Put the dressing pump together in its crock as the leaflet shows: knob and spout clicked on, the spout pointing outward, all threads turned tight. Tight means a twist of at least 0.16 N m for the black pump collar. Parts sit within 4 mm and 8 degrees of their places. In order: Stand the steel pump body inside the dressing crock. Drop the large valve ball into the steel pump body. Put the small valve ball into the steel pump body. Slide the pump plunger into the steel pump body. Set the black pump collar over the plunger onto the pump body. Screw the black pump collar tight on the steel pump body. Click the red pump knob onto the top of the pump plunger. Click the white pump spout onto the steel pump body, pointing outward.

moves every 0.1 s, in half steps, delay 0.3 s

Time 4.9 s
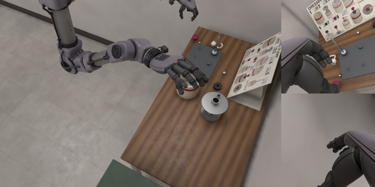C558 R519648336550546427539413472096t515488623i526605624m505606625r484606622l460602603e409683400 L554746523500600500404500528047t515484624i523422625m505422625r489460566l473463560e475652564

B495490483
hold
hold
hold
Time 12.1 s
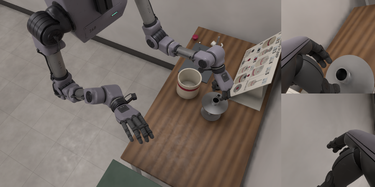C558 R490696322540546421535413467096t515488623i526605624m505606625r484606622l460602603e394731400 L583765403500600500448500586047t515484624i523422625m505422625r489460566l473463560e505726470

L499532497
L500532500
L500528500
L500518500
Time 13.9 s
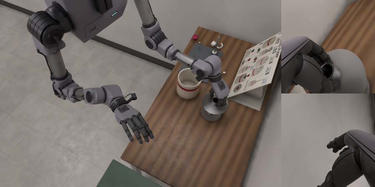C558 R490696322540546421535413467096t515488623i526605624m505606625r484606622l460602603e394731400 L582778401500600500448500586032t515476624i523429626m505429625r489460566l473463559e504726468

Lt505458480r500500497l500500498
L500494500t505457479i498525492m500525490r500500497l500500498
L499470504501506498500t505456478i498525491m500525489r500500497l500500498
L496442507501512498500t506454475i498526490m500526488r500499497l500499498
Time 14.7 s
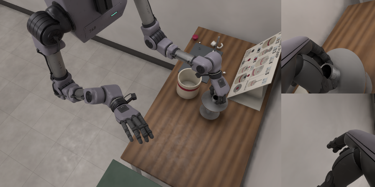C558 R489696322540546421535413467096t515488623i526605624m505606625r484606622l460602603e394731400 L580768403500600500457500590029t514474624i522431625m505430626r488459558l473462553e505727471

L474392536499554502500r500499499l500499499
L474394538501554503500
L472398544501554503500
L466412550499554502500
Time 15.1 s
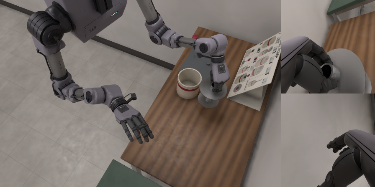C558 R489696322540546421535413467096t515488623i526605624m505606625r484606622l460602603e394731400 L574747411501600500492500600029t514474624i522431625m505430626r488458556l473461552e514725480

L454448565500556500500
L443490581502556501500
L437524587501556503500
L441538582501552504500
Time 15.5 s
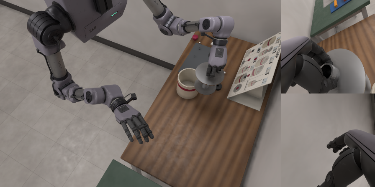C558 R490696322540546421535413467096t515488623i526605624m505606625r484606622l460602603e393731400 L567730422502600500531500595029t514474624i522431625m505430626r488458556l472461551e525720494

L452536567501544503500
L466526550499532502500t509452474l500499500
L481514528499518502500
hold
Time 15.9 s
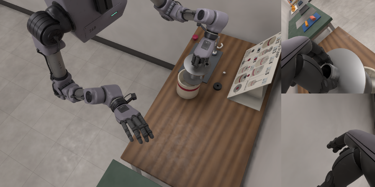C558 R490696322540546421535413467096t515488623i526605624m505606625r484606622l460602603e393731400 L555737439501600501563499577029t514474624i522431625m505430626r488458556l472461551e525715515

hold
hold
L501512503495500494500
L503528503490500491500
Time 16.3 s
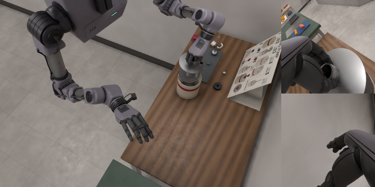C558 R490696322540546421535413467096t515488623i526605624m505606625r484606622l460602603e394731400 L552739442500600500569500572029t515474624i522431625m505430626r488458556l472460551e525714519

L501532504492500493500
L500528500495500496500
L501532498
L500542500
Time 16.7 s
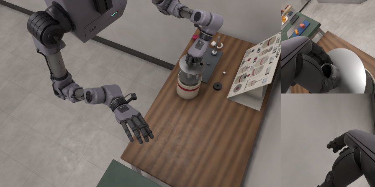C558 R489696322540546421535413467096t515488623i526605624m505606625r484606622l460602603e394731400 L553744443504600496569500572029t515474624i522431625m505430626r488458556l472460551e522714522

L500556500
L500568500
L501570498
L500564500
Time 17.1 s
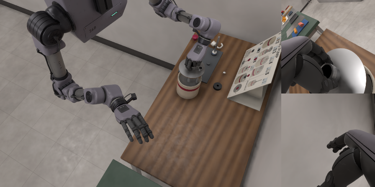C558 R490696322540546421535413467096t515488623i526605624m505606625r484606622l460602603e394731400 L553754443505600495569500572029t515474624i522431625m505430626r488458556l472460551e516718519

L502548501
L502534501
L500520500
L501512498
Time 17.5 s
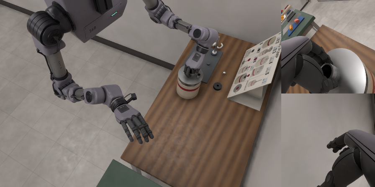C558 R490696322540546421535413467096t515488623i526605624m505606625r484606622l460602603e394731400 L553768443505600495569501572029t515474624i522431625m505430626r488458556l472460551e510723514

L500510500
L500514500
hold
hold
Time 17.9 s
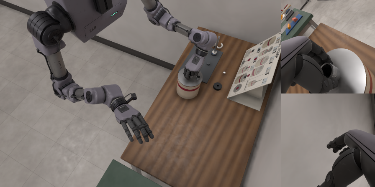C558 R490696322540546421535413467096t515488623i526605624m505606625r484606622l460602603e394731400 L553772443505600495569500572028t516474624i522431625m505430625r488458556l472460551e509724512

L502510501
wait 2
L500506500
L499500502
L499500504
L497502503
L497500501
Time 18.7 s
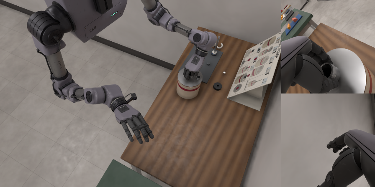C558 R490696322540546421535413467096t515488623i526605624m505606625r484606622l460602603e394731400 L552772443505600495569500572028t516474624i522431625m505430625r488458556l472460551e509724513

L499500502
L500502500
L500504500
hold
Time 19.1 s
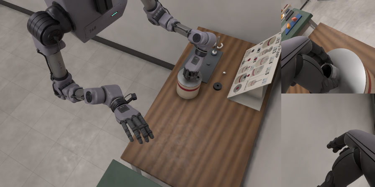C558 R490696322540546421535413467096t515488623i526605624m505606625r484606622l460602603e394731400 L552773443505600495569500572028t516474624i522431625m505430625r488458556l472460551e508724513

L500500500
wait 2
L500502500t502473491i499513496m500514495
Lt500499500i500501500m500501500
Lt500501500i500499500m500499500
hold
Lt500500499i500499500
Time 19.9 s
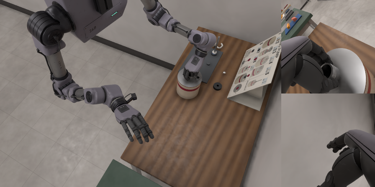C558 R490696322540546421535413467096t515488623i526605624m505606625r484606622l460602603e394731400 L552773443505600495569500572030t516475625i522431625m505430626r488458556l472460551e508724512

Lm500499500
Lt500504500i500496500m500496500
Lt500509500i501491500m500491500r500502505l500502504
Lt499508500r500501505l501503505
L500498500t499504500i500496500m500497500r500500506l501502506
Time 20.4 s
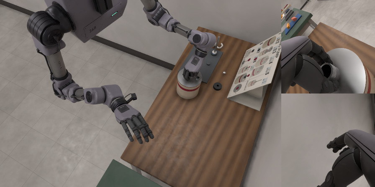C558 R490696322540546421535413467096t515488623i526605624m505606625r484606622l460602603e394731400 L552773443505600495569500572036t516478624i523428625m505427626r488458556l472460551e508724512

L504480501500498500500t499500500i500501500m500501500r500501506l500501504
L507456504500496500500m500503499l500500503
L525454514499482502500t500499500i500502500r500501503
L549470526499462502500t500499500l500500501
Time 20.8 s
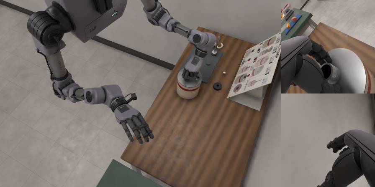C558 R490696322540546421535413467096t515488623i526605624m505606625r484606622l460602603e394731400 L552772443505600495569500573049t515485624i523421625m505421626r489459563l473462558e509724513

L565490533499448502500m500501500
L570504537499444502500
L570516537499442502500
L568526536499442502500
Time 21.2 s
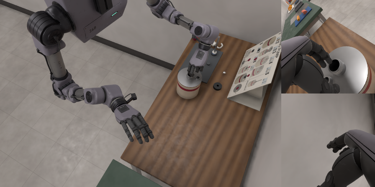C558 R490696322540546421535413467096t515488623i526605624m505606625r484606622l460602603e394731400 L561765448505600496550501587046t515484624i523423625m505423625r489460566l473463559e516716525

L567534533499442502500
L565540533499442502500
L565544535499440502500
L565544535500440500500
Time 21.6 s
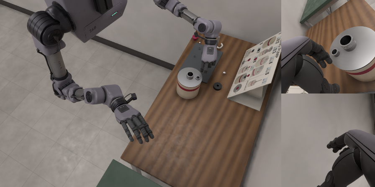C558 R490696322540546421535413467096t515488623i526605624m505606625r484606622l460602603e394731400 L576770455504600498510501599046t515484624i523423625m505423625r489460566l473463559e518711531

L566544535500440500500
L565542533500442500500
L565544533500442500500
L563542532500442500500
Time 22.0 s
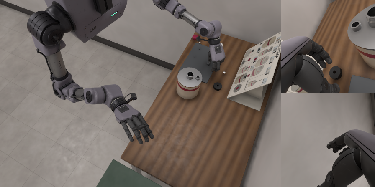C558 R490696322540546421535413467096t515488623i526605624m505606625r484606622l460602603e394731400 L590779462502600499468502595046t515484624i523423625m505423625r489460566l473463559e517713530

L565544535502440501500
L565544533502440501500
L556538528502448501500
L543528522500460500500
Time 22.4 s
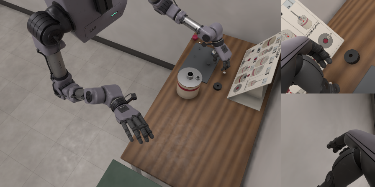C558 R490696322540546421535413467096t515488623i526605624m505606625r484606622l460602603e394731400 L603787469501600500431501573046t515484624i523423625m505423625r489460566l473463559e517717522

L527518515500474500500
L509508505503490499500
hold
hold
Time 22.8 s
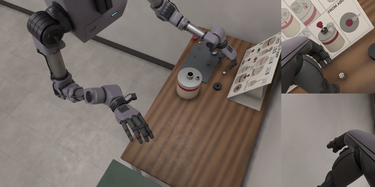C558 R490696322540546421535413467096t515488623i526605624m505606625r484606622l460602603e394731400 L613793474499600499413500549046t515484624i523423625m505423625r489460566l473463559e520719513

L500516494i500501500
L502532488t500496500i500504500m500504500
L499542483t500495500i500505500
L501540484i500505500m500504500
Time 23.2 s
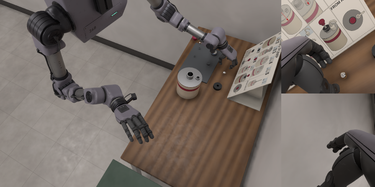C558 R490696322540546421535413467096t515488623i526605624m505606625r484606622l460602603e394731400 L613795474500600500413500549046t515484624i523423625m505423625r489460566l473463559e520719511

L500538492t500496500i500505500m500504500
L499534496t500496500m500504500
L500532500t500496500
L500530500t501490498i500506499m500505499r500500499l500500499
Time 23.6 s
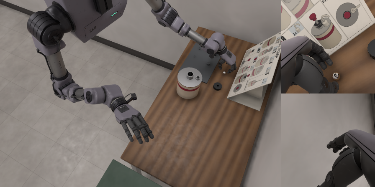C558 R490696322540546421535413467096t515488623i526605624m505606625r484606622l460602603e394731400 L613803471500600500413500549035t515479624i523429625m505428625r489460566l473463559e522720503

L501518498t500500501i500501500m500501500r500500501l500500501
Lt500496499i500503499m500502499r500500501l500500501
L499500502t499503501i500497501m500498501
Lt500503501m500499501
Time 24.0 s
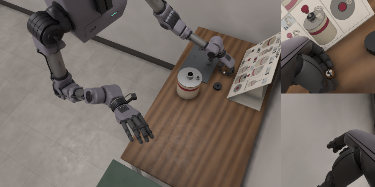C558 R490696322540546421535413467096t515488623i526605624m505606625r484606622l460602603e394731400 L613809470500600500413500549023t516471624i522434625m505433624r489460565l473463559e524720498

Lt499505501
hold
Lt500496500i500504500m500503500
L499502502t500494500i499506500m500505500
L501502503t500493500i499507500m500505500
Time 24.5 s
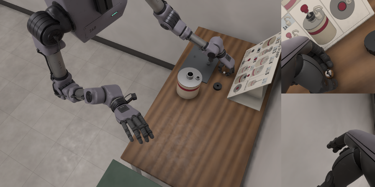C558 R490696322540546421535413467096t515488623i526605624m505606625r484606622l460602603e394731400 L613809470500600500413500549028t515475625i522432626m505432625r489460566l473463560e524720498

Lt500494500i499507500m500505500
Lt500494500i499507500m500505500
Lt500494499i499508499m500505500
Lt500499499i500503499m500506500
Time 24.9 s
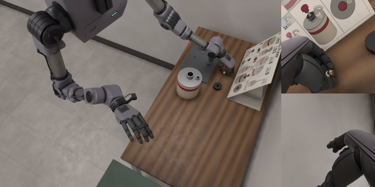C558 R490696322540546421535413467096t515488623i526605624m505606625r484606622l460602603e394731400 L614809471500600500413500549017t515469625i522438626m505437625r489460566l473463560e525720498

Lt501493498i500506498m500502499r500500499l500500499
Lr500500497l500500497
hold
Lr500500497l500500497
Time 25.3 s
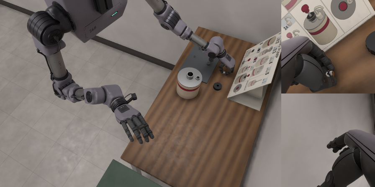C558 R490696322540546421535413467096t515488623i526605624m505606625r484606622l460602603e394731400 L614809471500600500413500549013t515469625i521441626m505441626r489460566l473463560e525720498

L494488498r500500497
L489464496500502500500
L476444490500504500500r500499498l500499499
L458438481500506500500
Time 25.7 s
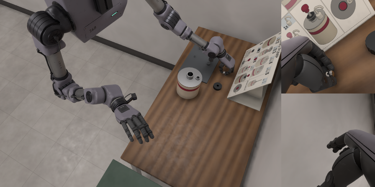C558 R490696322540546421535413467096t515488623i526605624m505606625r484606622l460602603e394731400 L613808470500600500413500549013t515468625i521441626m505440626r489460562l473462556e524720499

L441434473498508499500
L434432471497508501500
L432426470499510502500
L434428471499510502500
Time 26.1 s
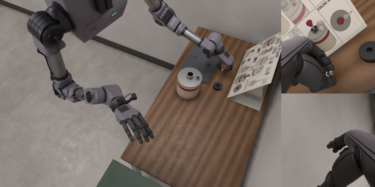C558 R490696322540546421535413467096t515488623i526605624m505606625r484606622l460602603e394731400 L605795467501600500415500552013t515468625i521441626m505440626r488459560l473462555e514722512

L432428470499510502500
L432430470499510502500
L432430468499510502500
L432428468500510500500
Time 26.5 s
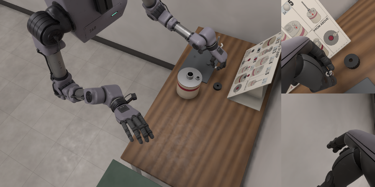C558 R490696322540546421535413467096t515488623i526605624m505606625r484606622l460602603e394731400 L590780461500600500418500557013t515468625i521441626m505440626r488459560l473462555e505722522

L430432470499510502500
L425440466497510501500
L419452464499510502500
L412464460499510502500
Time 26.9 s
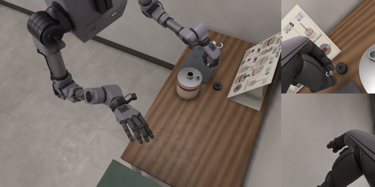C558 R490696322540546421535413467096t515488623i526605624m505606625r484606622l460602603e394731400 L576765455501600500422500563013t515468625i521441626m505440626r488459560l473462555e498721526

L418476462499510502500
L434488469499508502500
L458496481
L482500492
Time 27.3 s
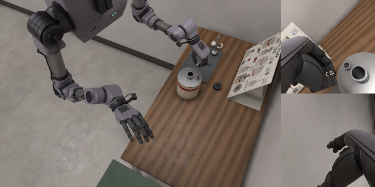C558 R490696322540546421535413467096t515488623i526605624m505606625r484606622l460602603e394731400 L558757448501600500427501568013t515468625i521441626m505440626r488459560l473462555e482727518

L494500498
hold
hold
hold
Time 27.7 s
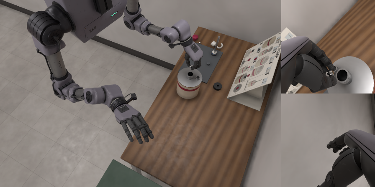C558 R490696322540546421535413467096t515488623i526605624m505606625r484606622l460602603e394731400 L552756445500600500428500569013t515468625i521441626m505440626r488459560l473462555e474728511

L500514492
L500530485
L499538483
L500534487
L500532494
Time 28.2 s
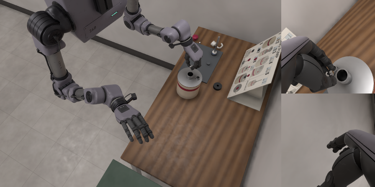C558 R490696322540546421535413467096t515488623i526605624m505606625r484606622l460602603e394731400 L552758444500600500428500569013t515468625i521441626m505440626r488459560l473462555e473729509

L501528498
L500518500
hold
hold
